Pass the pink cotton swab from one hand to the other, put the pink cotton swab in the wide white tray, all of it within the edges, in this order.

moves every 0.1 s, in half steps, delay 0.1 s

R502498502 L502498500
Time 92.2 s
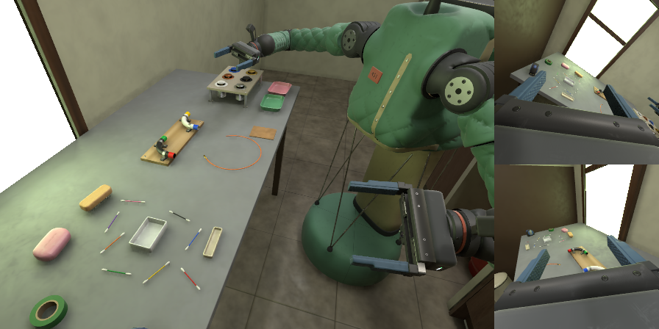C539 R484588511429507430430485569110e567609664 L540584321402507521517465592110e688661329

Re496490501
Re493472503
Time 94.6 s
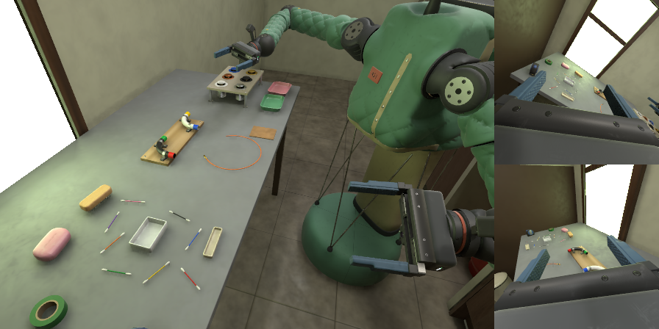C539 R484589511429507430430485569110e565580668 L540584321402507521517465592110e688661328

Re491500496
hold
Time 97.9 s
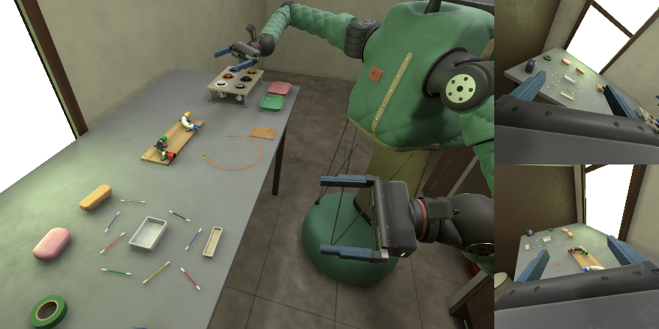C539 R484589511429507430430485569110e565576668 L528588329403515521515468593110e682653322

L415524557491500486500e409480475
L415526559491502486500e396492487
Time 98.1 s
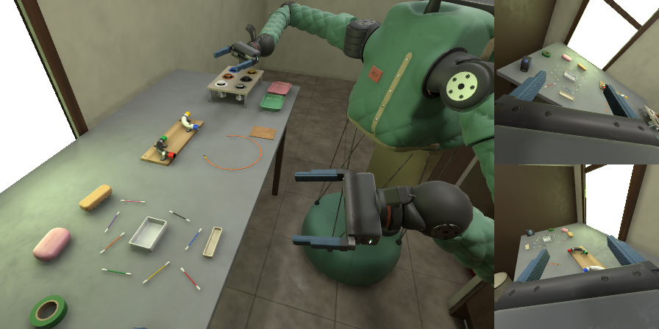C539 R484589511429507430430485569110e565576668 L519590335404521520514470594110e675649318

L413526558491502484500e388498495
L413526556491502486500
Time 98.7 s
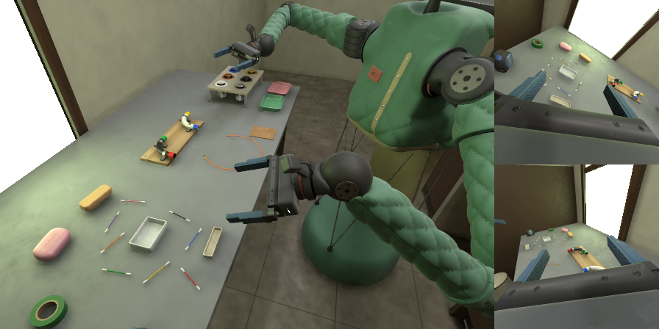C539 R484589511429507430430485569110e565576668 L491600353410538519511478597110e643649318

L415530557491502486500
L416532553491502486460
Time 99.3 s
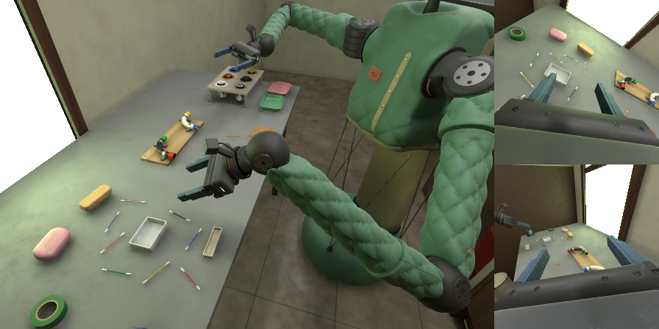C539 R484589511429507430430485569110e565576668 L463611371418554516509485598070e609648329

L421540550493502486460
L421544550493502486471
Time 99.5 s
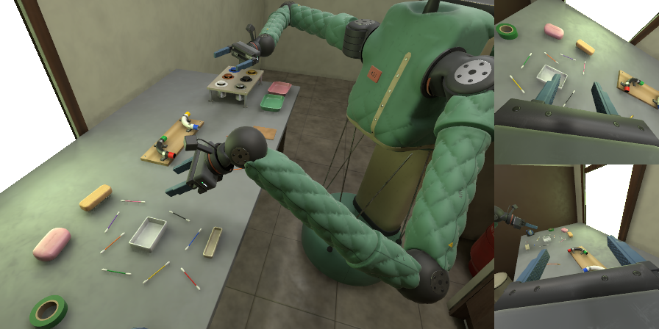C539 R484589511429507430430485569110e565576668 L454616377421559514509488599049e600647334

L421548548491502486500
L423550548491500486500
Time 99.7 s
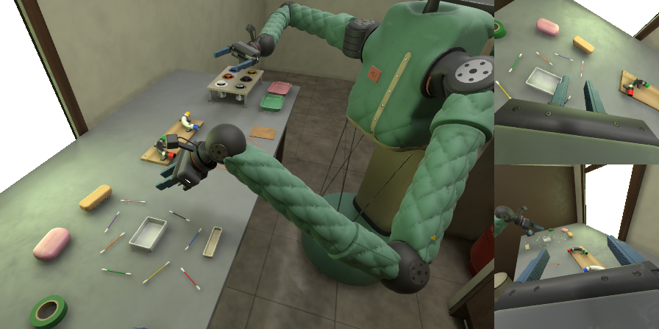C539 R484589511429507430430485569110e565576668 L445621382424564513509490599030e592646339

L424556544491500486500
L429562541493502486500
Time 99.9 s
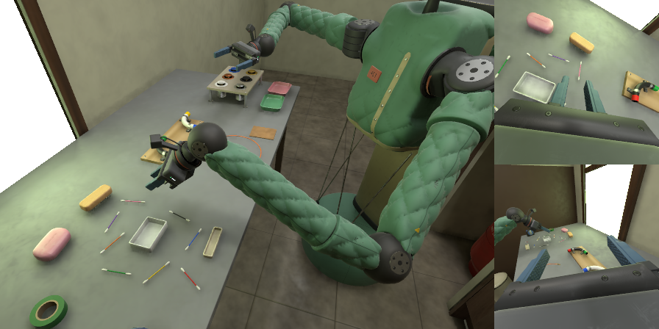C539 R484589511429507430430485569110e565576668 L437626388428568511509493599030e583644344

L441566534493502486500
L455564525492500488500
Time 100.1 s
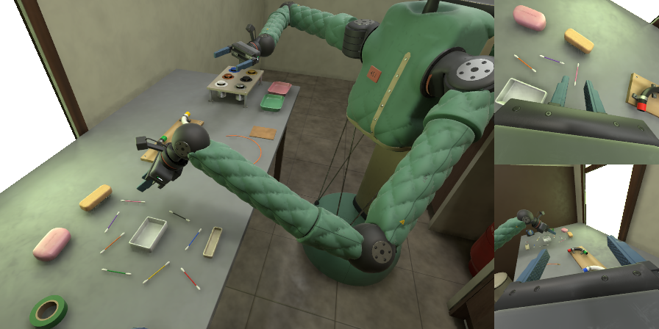C539 R484589511429507430430485569110e565576668 L429633393432572510510495599025e576643350

L473552512492500490500e466500540
L487538505494500490500
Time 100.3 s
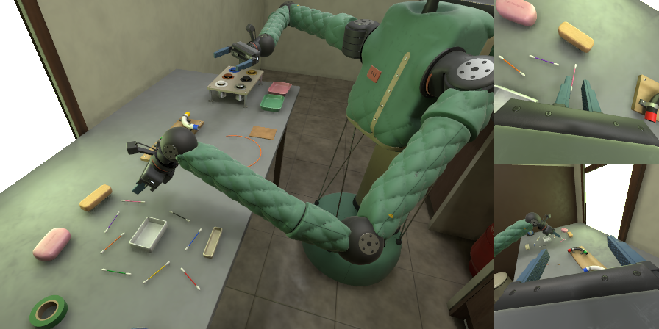C539 R484589511429507430430485569110e565576668 L423641396435576508510498600020e572642354

L496520501
hold
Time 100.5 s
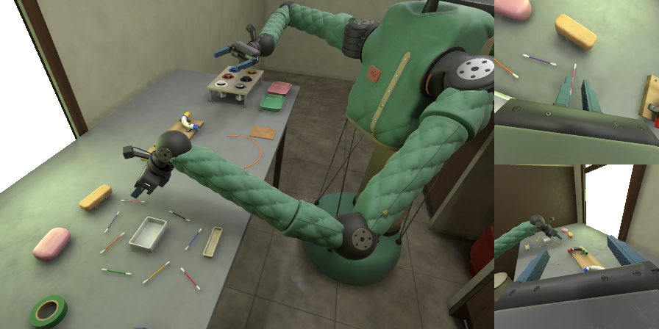C539 R484589511429507430430485569110e565576668 L421645396438578506510500600020e570642357

hold
L502498498
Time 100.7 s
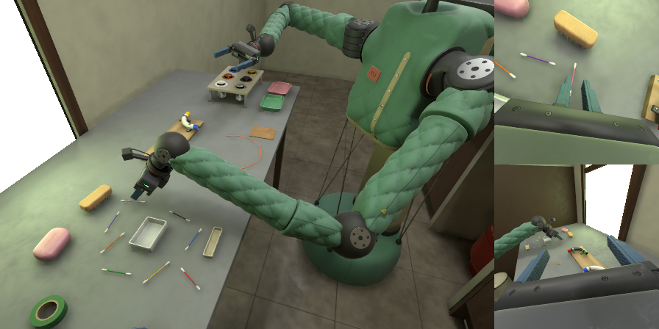C539 R484589511429507430430485569110e565576668 L421647397439579506510500600020e569642357

hold
hold
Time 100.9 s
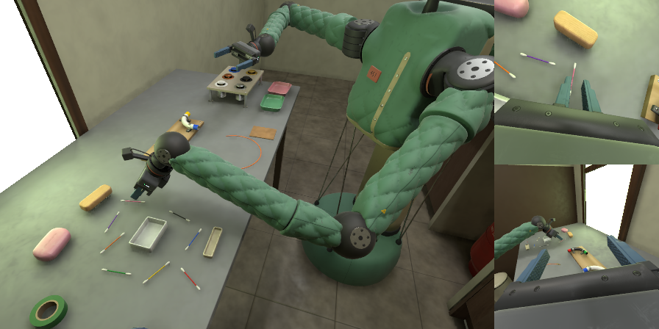C539 R484589511429507430430485569110e565576668 L421647397439579506510500600020e569642357

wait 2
L504494499
L505492497
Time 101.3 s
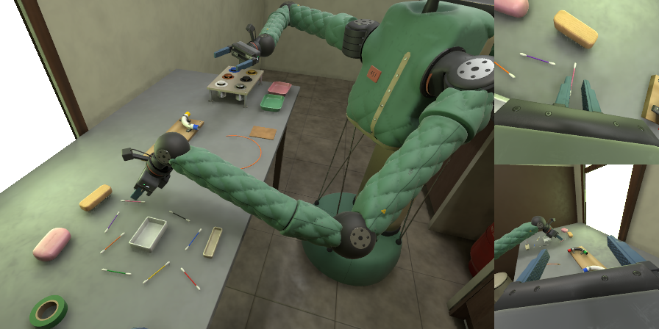C539 R484589511429507430430485569110e565576668 L421647397439579506510500600020e569642357

hold
hold
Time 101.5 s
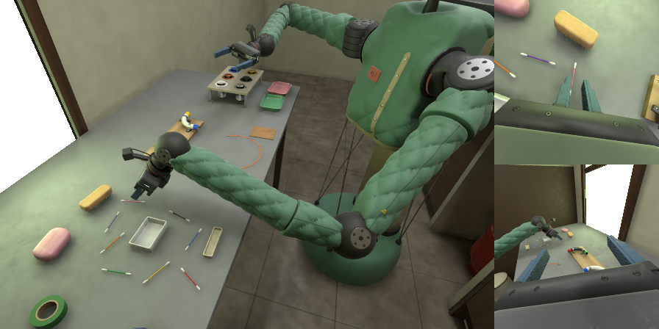C539 R484589511429507430429485569110e565576668 L421646396439579506509500600020e570642357

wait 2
L503500497
L501504496
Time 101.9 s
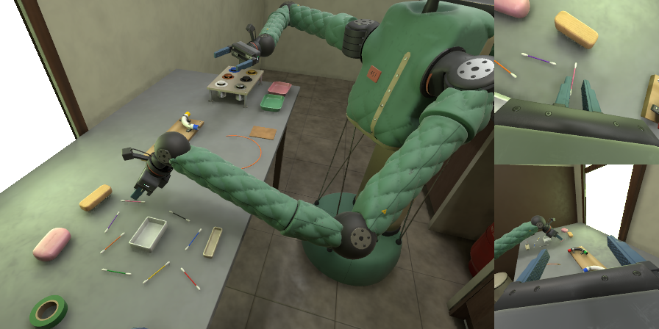C539 R484589511429507430429485569110e565576668 L421646396439579506510500600020e570642357

L501508494
L501508496
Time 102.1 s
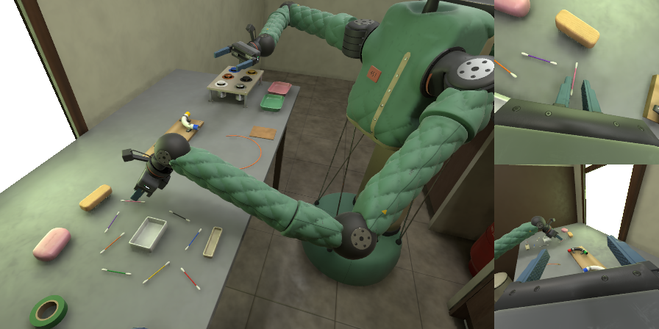C539 R484589511429507430429485569110e565576668 L421647396439579506510500600020e570642357

L501508494
L501506496
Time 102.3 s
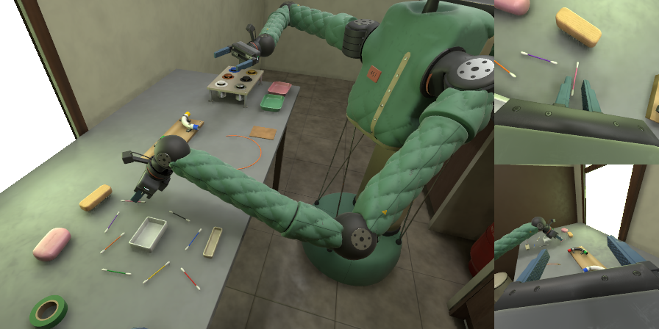C539 R484589511429507430429485569110e565576668 L421648395439579506510500600020e570643357

L501506496
L501508496
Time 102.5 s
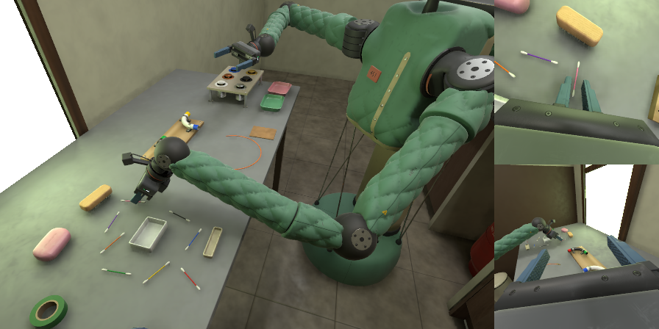C539 R484589511429507430429485569110e565576668 L421649395439579506510500600020e570643357

L501508496
L503508497
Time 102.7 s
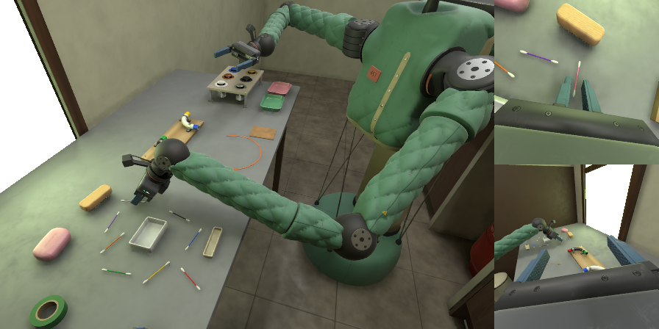C539 R484589511429507430429485569110e565576668 L421651395439579506510500600020e570643357

L502504498
L502504500
